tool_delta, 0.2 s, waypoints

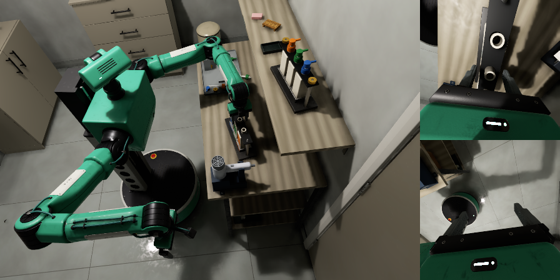R -221 919 234, 0 100 0, -11 0 -99, 110. L 43 1089 855, -1 100 1, 97 0 23, 60. Base. Camera 1250, -8 82 56, 99 10 0

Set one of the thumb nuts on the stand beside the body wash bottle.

R500500500500500500500 L522495470500500486499 B500499500
